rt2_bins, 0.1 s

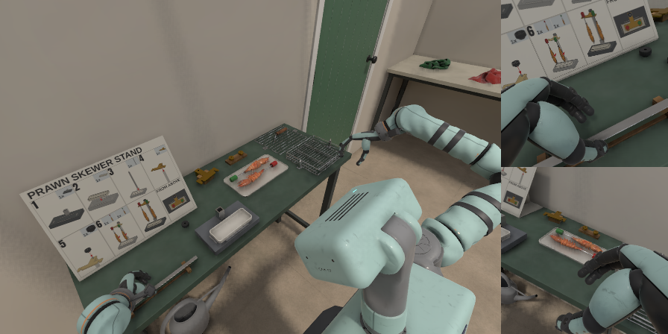R 414 -414 219, -3 47 -88, 100 7 0, 50, tips 13 8 105, 20 71 105, 6 71 105. L 547 279 48, 4 -49 -87, -100 -6 -1, 32, tips 12 -17 104, 20 -61 106, 5 -62 105. Base. Camera 110 266 727, 60 -49 -63, -64 -77 -2

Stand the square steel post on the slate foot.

0 128 128 128 128 128 128 97 128 128 128 128 128 128 128 128 128 128 125 122 128 128 128 154 128 128 128 128 128 128 128 128 128 128 128 128
